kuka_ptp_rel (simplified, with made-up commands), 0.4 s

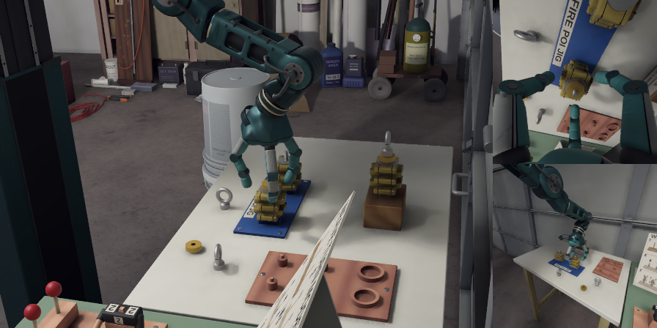R joints -2 50 19 -1 -108 -2, 523 16 84, 0 0 -100, 100 8 0, 73, tips 0 -45 152, 39 22 152, -39 23 152. Torso joints 804. Base. Camera 1071 -977 647, -47 78 -42, 87 49 -5

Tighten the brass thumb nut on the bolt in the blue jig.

PTP_REL {A1 0.00, A2 -2.55, A3 6.76, A4 -0.03, A5 -4.40, A6 -0.11}
GRIP(73.0)
